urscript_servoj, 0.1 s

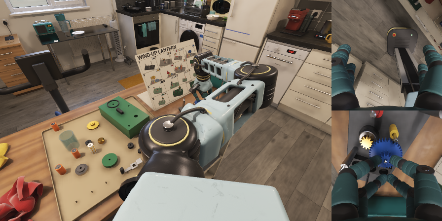R joints 85 139 -101 74 -93 73 157, -50 -756 76, -13 -15 -98, 77 -64 0, 11, tips 18 -15 131, 19 12 130, -19 6 130, -19 -6 131. L joints 126 68 -94 129 -61 104 -26, 328 226 282, 0 0 -100, 0 -100 0, 112, tips 19 66 131, 19 -66 131, -19 -66 131, -19 66 131. Torso joints 736. Base. Head -83 41. Camera 61 -85 564, 9 -75 -66, -99 -12 0
servoj([1.4828, 2.4179, -1.7607, 1.2858, -1.6246, 1.2683, 2.7336]) # right
rq_move(229) # right
set_thumb([0.018, -0.015, 0.131]) # right
set_index([0.019, 0.012, 0.130]) # right
set_middle([-0.019, 0.006, 0.130]) # right
set_ring([-0.019, -0.006, 0.131]) # right
servoj([2.1907, 1.1851, -1.6454, 2.2482, -1.0675, 1.8066, -0.4547]) # left
rq_move(0) # left
set_thumb([0.019, 0.066, 0.131]) # left
set_index([0.019, -0.066, 0.131]) # left
set_middle([-0.019, -0.066, 0.131]) # left
set_ring([-0.019, 0.066, 0.131]) # left
set_torso([0.736])
set_base([0.000, 0.000, 0.0000])
set_head([-1.4493, 0.7184])

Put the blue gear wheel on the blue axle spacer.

servoj([1.4928, 2.4146, -1.7809, 1.2797, -1.6269, 1.2528, 2.7329]) # right
rq_move(255) # right
set_thumb([0.018, -0.012, 0.129]) # right
set_index([0.019, 0.006, 0.128]) # right
set_middle([-0.019, 0.001, 0.128]) # right
set_ring([-0.019, 0.000, 0.128]) # right
